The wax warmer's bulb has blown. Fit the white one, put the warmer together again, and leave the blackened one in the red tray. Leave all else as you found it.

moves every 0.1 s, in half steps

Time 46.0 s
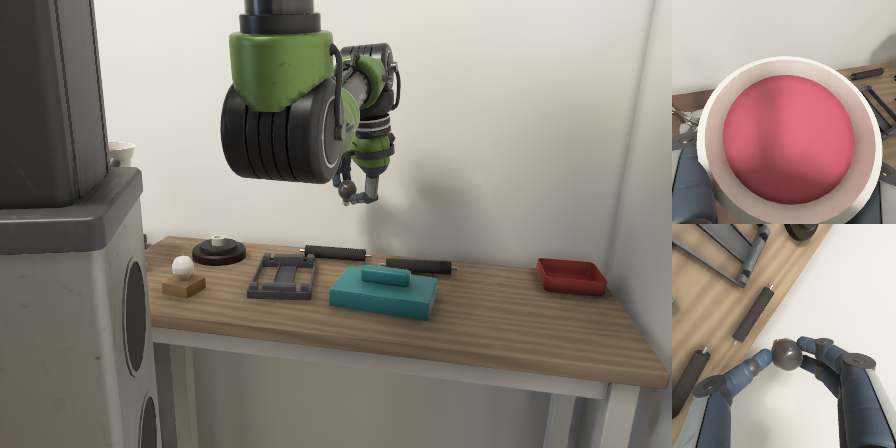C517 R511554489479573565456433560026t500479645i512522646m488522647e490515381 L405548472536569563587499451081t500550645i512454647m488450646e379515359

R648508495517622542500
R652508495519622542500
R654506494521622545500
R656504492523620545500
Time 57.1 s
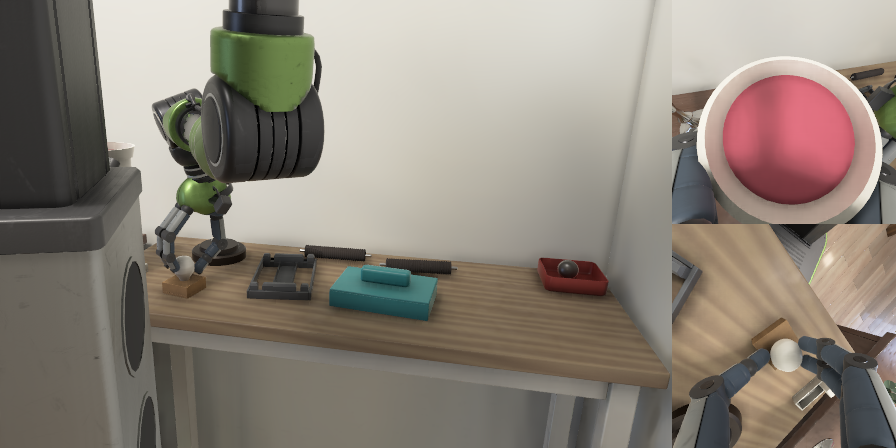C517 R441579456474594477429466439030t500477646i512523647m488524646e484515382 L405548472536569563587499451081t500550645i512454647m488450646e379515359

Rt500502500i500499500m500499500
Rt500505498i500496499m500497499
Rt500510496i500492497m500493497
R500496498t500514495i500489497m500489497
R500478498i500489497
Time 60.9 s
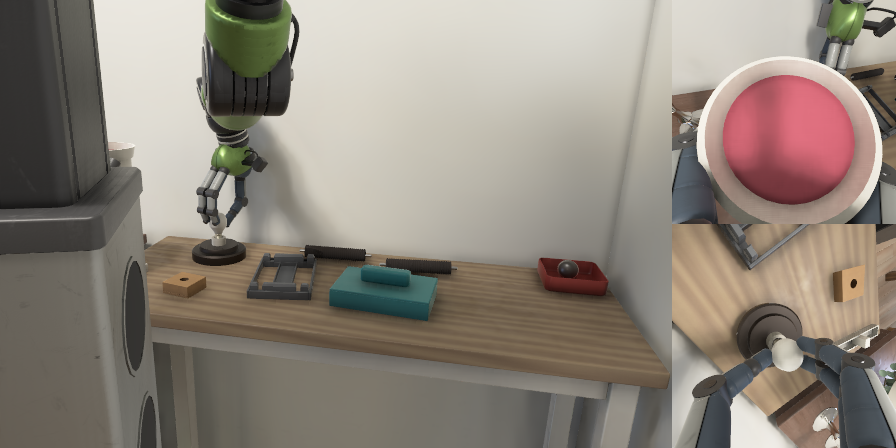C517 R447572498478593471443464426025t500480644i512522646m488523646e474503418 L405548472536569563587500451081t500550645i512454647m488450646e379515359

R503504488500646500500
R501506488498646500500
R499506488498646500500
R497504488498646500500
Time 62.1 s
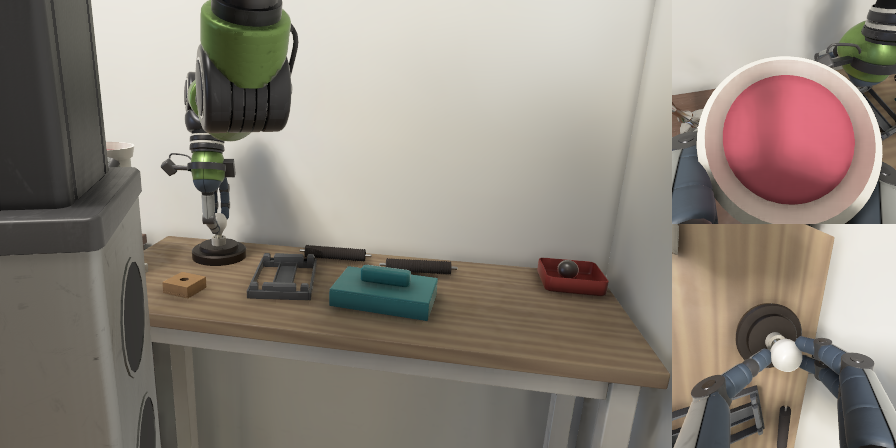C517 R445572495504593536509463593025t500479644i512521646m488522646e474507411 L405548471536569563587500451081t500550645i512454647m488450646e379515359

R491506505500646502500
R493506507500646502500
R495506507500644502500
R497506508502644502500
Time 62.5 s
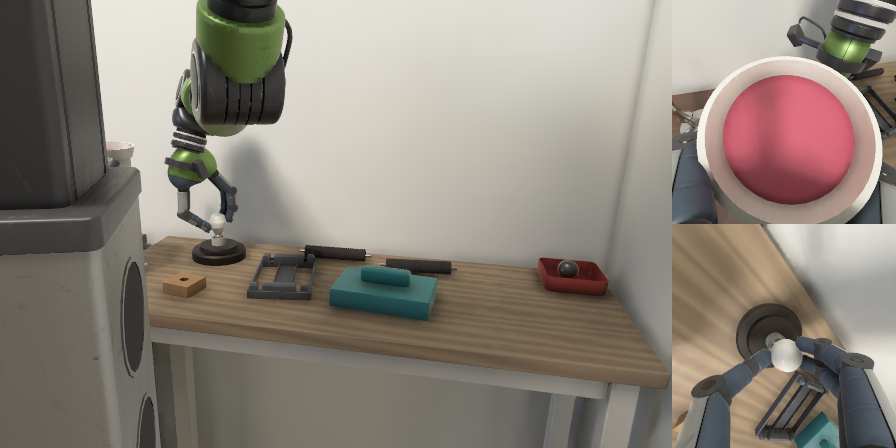C517 R444572496530593520576464554025t500479644i512521646m488522646e472505414 L405548471536569563587500451081t500550645i512454647m488450646e379515359

R499506508502644502500
R501506508502646502500
R505504509502646502500
R505506507502642500500
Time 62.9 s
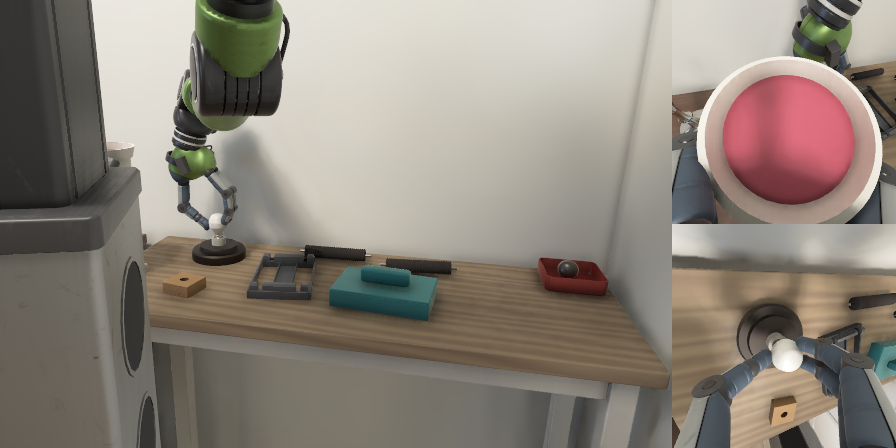C517 R444573497535593491590464478025t500480644i512521646m488522646e471503418 L405548471536569563587500451081t500550645i512454647m488450646e379515359

R506506505502622500500
R506506503500594500500
R504504500500556500500
R502504498500528500500t500509498i500488496m500488496
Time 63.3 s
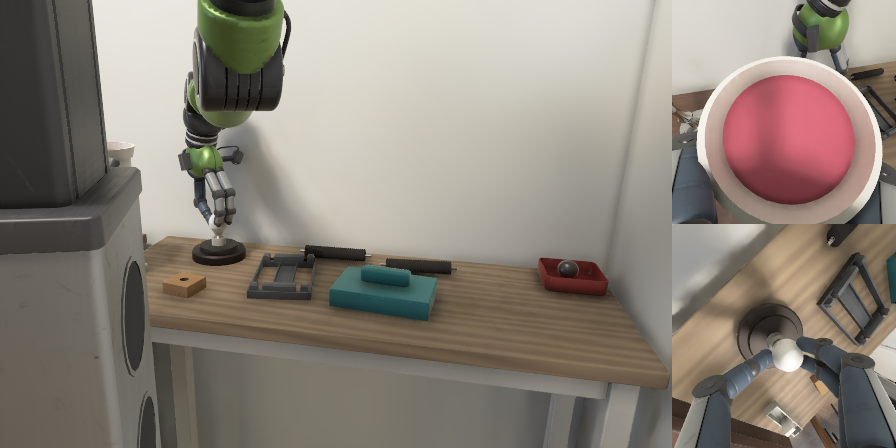C517 R445573498524593472561464430025t500480644i512522646m488523646e471502420 L405548471536569563587500451081t500550645i512454647m488450646e379515359

hold
R500504498502502500500
hold
Rt500507498i500491497m500490497
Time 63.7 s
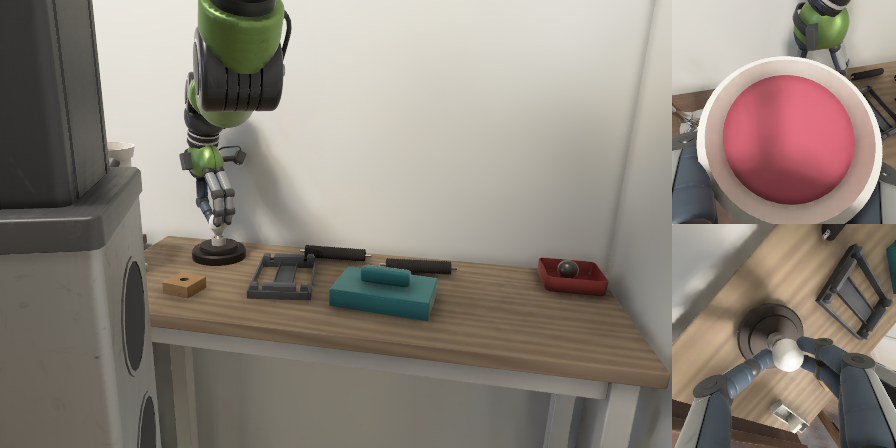C517 R445573498522593472559464427025t500480644i512522646m488523646e471502420 L405548471536569563587500451081t500550645i512454647m488450646e379515359

R502504496t500502499i500497499m500496499
Rt500499500i500501500m500501500
Rt500497500i500502500m500502500
Rt500496500i500503500m500503500
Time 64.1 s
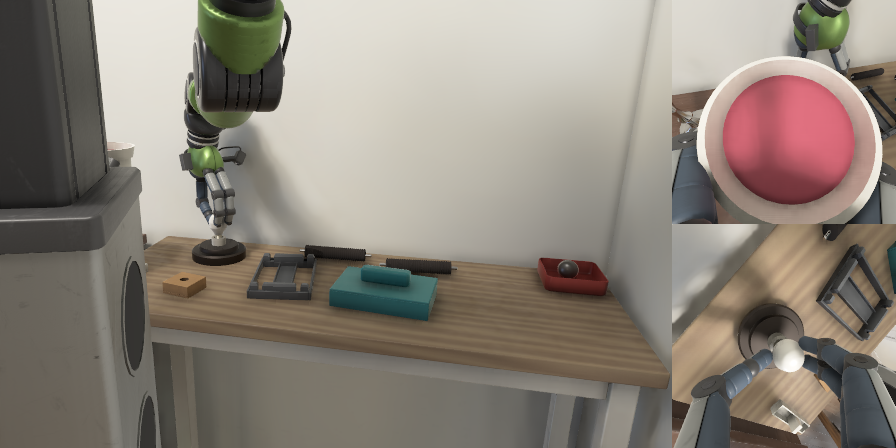C517 R445573498523593472559464427030t500478644i512525647m488526647e471502420 L405548472536569563587499451081t500550645i512454647m488450646e379515359

Rt500495500i500503500m500503500
R500498496t500494501i500504500m500503500
hold
Ri500501500m500501500
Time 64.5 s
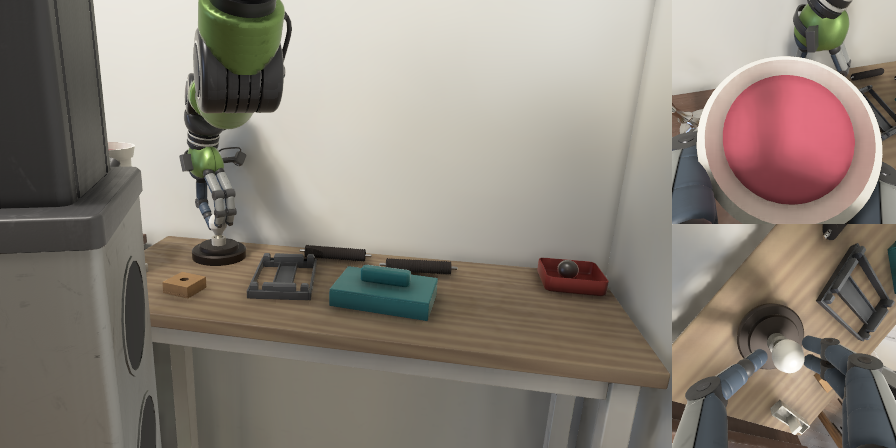C517 R445573498523593472559464427039t500472645i512528647m488529647e471502420 L405548472536569563587500451081t500550645i512454647m488450646e379515359

Rt500498500m500499500
R500496496500496500500m500499500
R500496496500478500500t500499500
R498496496500452500500
R497498494500416500500
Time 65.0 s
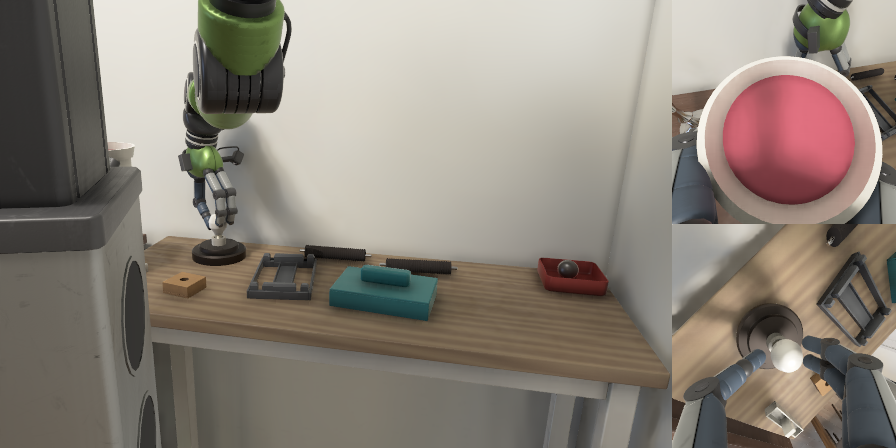C517 R445573498526593475566464434040t500471645i512528647m488528647e471502419 L405548472536569563587499451081t500550645i512454647m488450646e379515359

R495498489500386500500
R495498487500370500500
R497498488500364502500
R501498490500362502500
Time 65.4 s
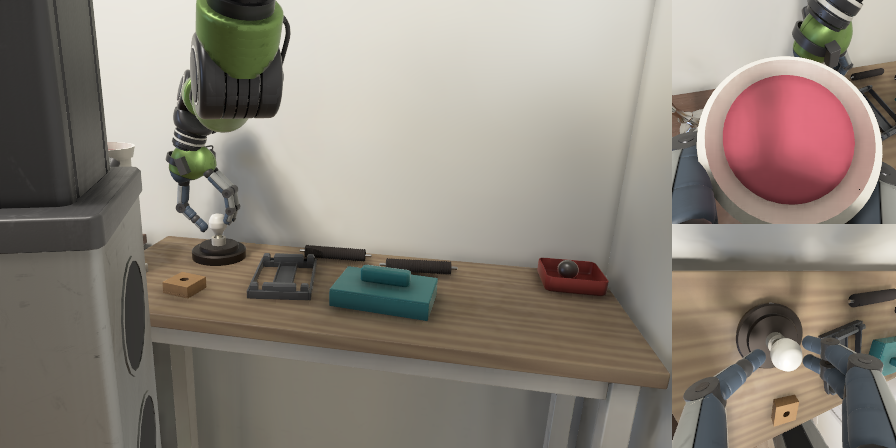C517 R444573496536593498593464494040t500471645i512528647m488528647e471504416 L405548472536569563587499451081t500550645i512454647m488450646e379515359

R503500490500362502500
R503500490500362502500
R505500491498362500500
R507498491498362500500
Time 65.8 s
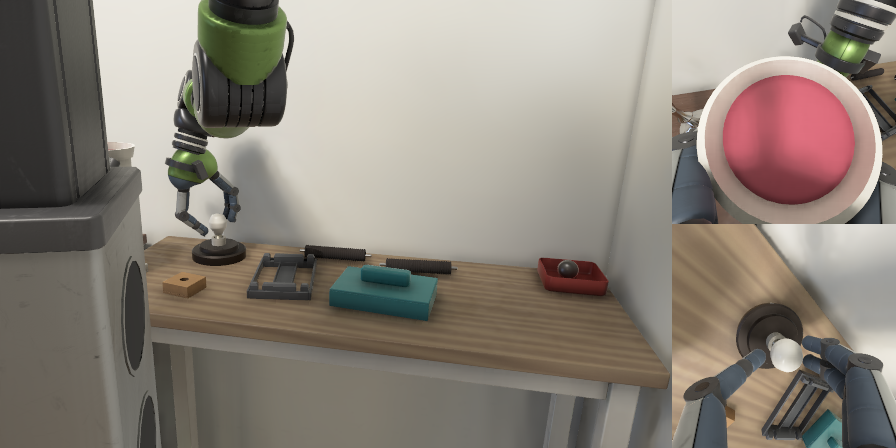C517 R445573496526593525567464565040t500471645i512528647m488528647e473506413 L405548472536569563587499451081t500550645i512454647m488450646e379515359

R509498493498362500500
R511500493498362500500
R510498497500362500500
R508498499500362500500
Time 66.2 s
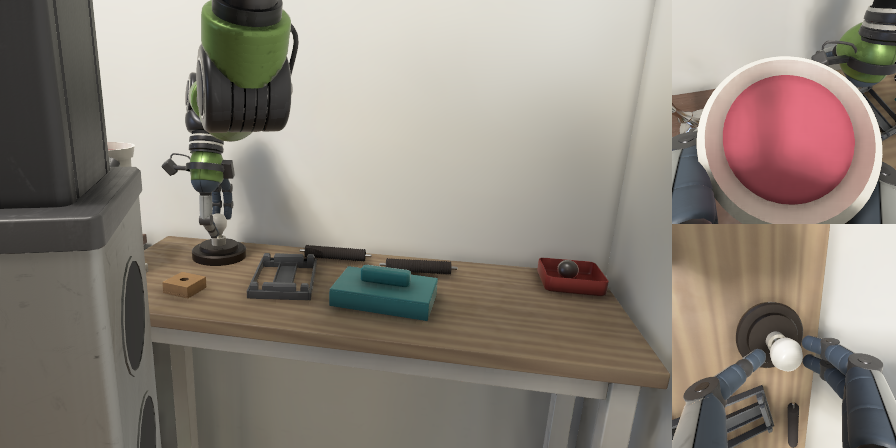C517 R446573495500594535498465594040t500471645i512528647m488528647e475507411 L405548472536569563587499451081t500550645i512454647m488450646e379515359

R508498501498362500500
R508500501498362500500
R508498503498362500500
R506498505500362500500
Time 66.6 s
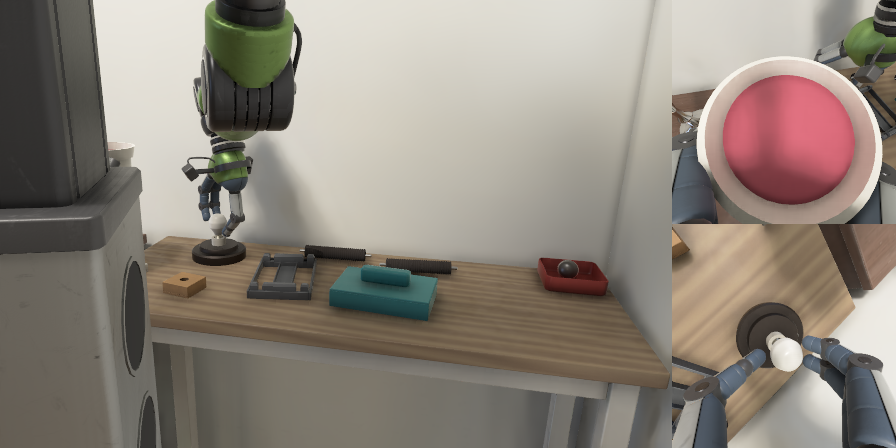C517 R447573496474594523430465563040t500471645i512528647m488528647e475506412 L405548472536569563587499451081t500550645i512454647m488450646e379515359

R503496506500362498500
R503498506500362498500
R501498506500366498500
R501498506500384500500
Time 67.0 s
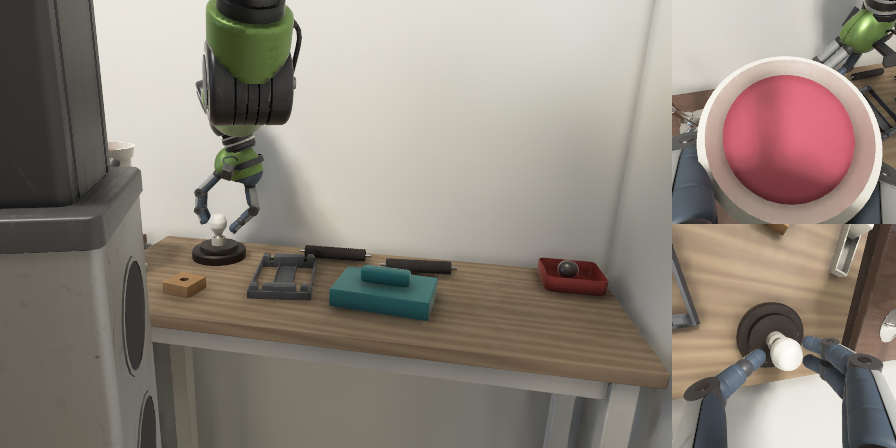C517 R447573497466594496407465492040t500471645i512528647m488528647e475505415 L405548472536569563587500451081t500550645i512454647m488450646e379515359

R500498502502410500500
R500498500502446500500
hold
hold
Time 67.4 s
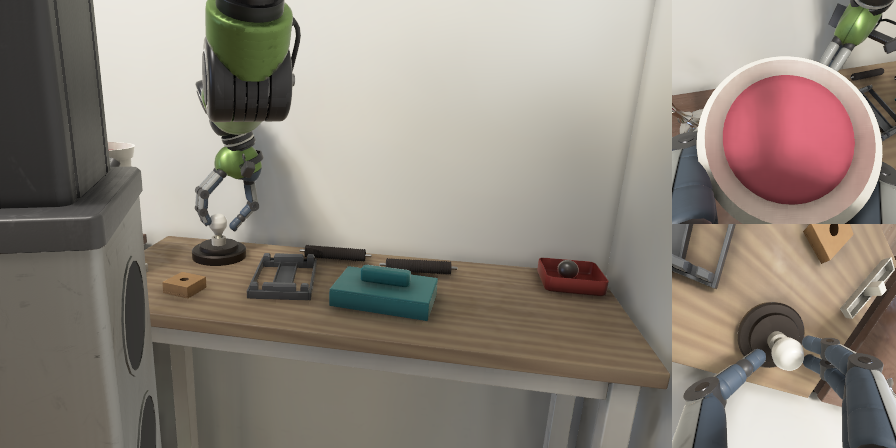C517 R447573497470594483418466455040t500471645i512528647m488528647e475504416 L405548472536569563587499451081t500550645i512454647m488450646e379515359

hold
hold
Rt500505500i500495500m500495500
hold
Ri500495500m500495500
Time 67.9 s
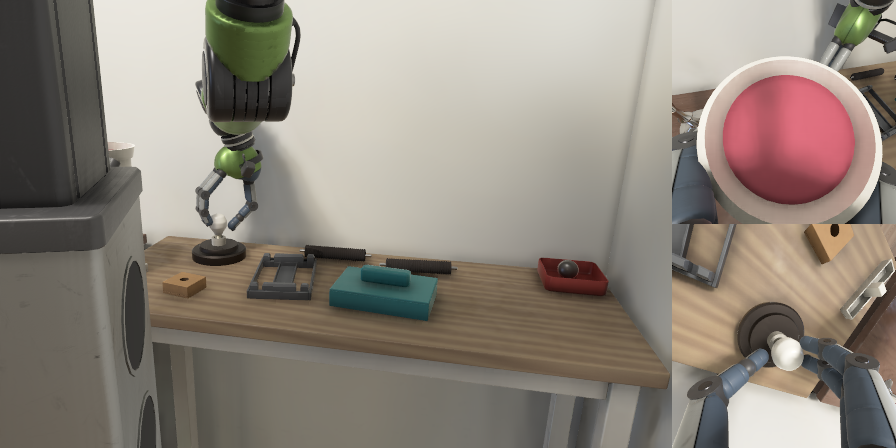C517 R447573497470594483418466455033t500475645i512525647m488525647e475504416 L405548472536569563587499451081t500550645i512454647m488450646e379515359

Rt500504500i500499500m500495500
Rt500504500i500501500m500500499
Rt500504500i500501500m500501500
Rt500500501i500499500m500498500
Rt500503499i500495499m500494499
Rt500506498i500492498m500490498
Rt500509496i500491497
R502500496i500492498
R502502496t500510497i500491498m500491498
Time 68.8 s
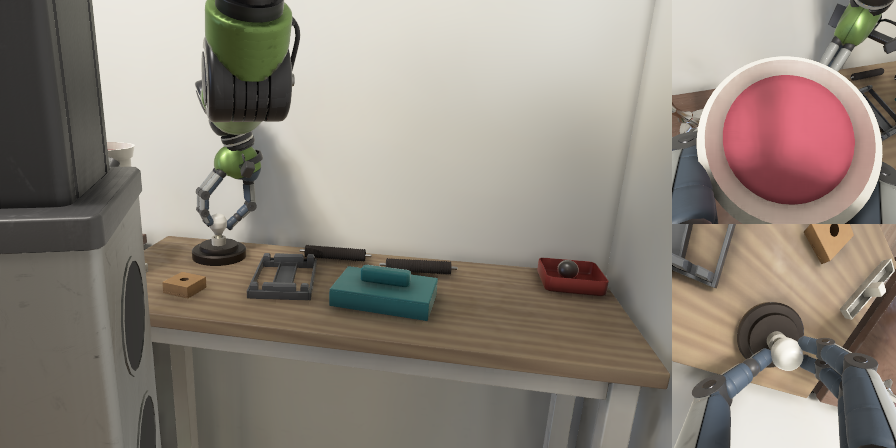C517 R447573497470594484418466455027t500479645i512524646m488523647e475504416 L405548472536569563587499451081t500550645i512454647m488450646e379515359

R502504496500512500500t500509497i500492498
R503504494500534500500t500510497i500490498m500489497
R503502490500566500500t500512496i500489497m500488496
R503502488500600500500
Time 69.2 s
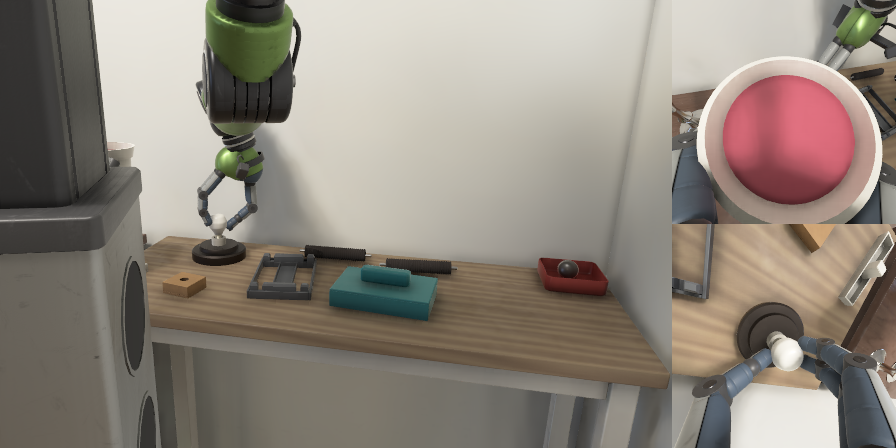C517 R447573497466594491410465475026t500480645i512523646m488522647e475505415 L405548471536569563587499451081t500550645i512454647m488450646e379515359

R502502486498624500500i500489497
R500502486498636498500
R498502486498638498500
R495502487498638498500
